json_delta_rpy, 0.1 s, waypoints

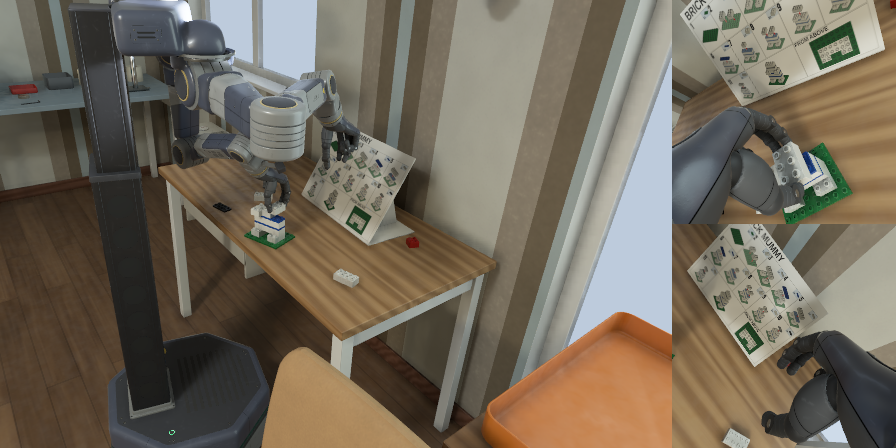R 403 -178 322, 0 0 -100, 82 57 0, 53, tips 15 13 124, 24 81 125, 6 81 125, -10 40 66, -21 39 60. L 301 1 125, 0 0 -100, -84 -55 0, 42, tips 15 -19 124, 24 -76 126, 6 -76 125, -10 -43 56, -22 -42 51. Base. Camera -90 -1272 765, 37 80 -46, 92 -39 6

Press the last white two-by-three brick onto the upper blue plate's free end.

{"right": {"position": {"x": 0.2, "y": 0.4, "z": 0.0}, "thumb": {"thumb_x": 0.0, "thumb_y": -0.2, "thumb_z": 0.0}, "index": {"index_x": 0.0, "index_y": 0.3, "index_z": 0.0}, "middle": {"middle_x": 0.0, "middle_y": 0.2, "middle_z": 0.0}, "ring": {"ring_x": 0.0, "ring_y": 0.1, "ring_z": -0.2}, "little": {"little_x": -0.2, "little_y": 0.4, "little_z": -0.4}}, "left": {"position": {"x": 0.9, "y": -0.6, "z": -5.9}, "rotation": {"roll": -0.2, "pitch": -0.6, "yaw": 0.0}, "grip": 0.29, "thumb": {"thumb_x": 2.0, "thumb_y": -22.2, "thumb_z": -5.1}, "index": {"index_x": -1.0, "index_y": 12.0, "index_z": -2.0}, "middle": {"middle_x": -0.4, "middle_y": 12.0, "middle_z": -3.1}, "ring": {"ring_x": -0.3, "ring_y": 0.6, "ring_z": 0.3}, "little": {"little_x": 0.5, "little_y": 0.4, "little_z": 0.3}}, "base": {"forward": -0.2, "left": 0.6, "turn_left": 0.0}}
